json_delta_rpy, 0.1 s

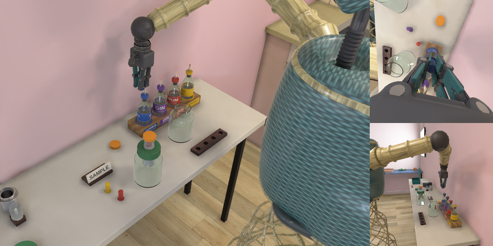R 748 -103 258, -1 2 -100, 98 -20 -1, 13. Base. Camera -39 1032 1197, 35 -69 -63, -85 -51 8

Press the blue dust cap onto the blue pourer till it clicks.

{"arm": {"position": {"x": 0.7, "y": -7.5, "z": -1.0}, "grip": 0.00}}
